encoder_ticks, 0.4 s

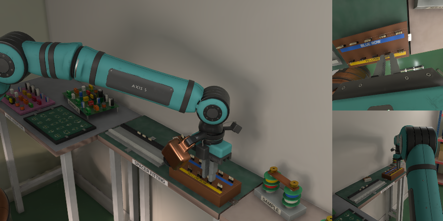R joints 4 38 66 0 75 128, 1008 -70 68, 0 0 -100, 74 -67 0, 14. Base. Camera 959 -1019 764, -7 88 -46, 100 8 1
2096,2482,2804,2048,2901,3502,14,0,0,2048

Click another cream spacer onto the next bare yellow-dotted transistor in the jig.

2095,2488,2808,2048,2891,3503,8,0,0,2048
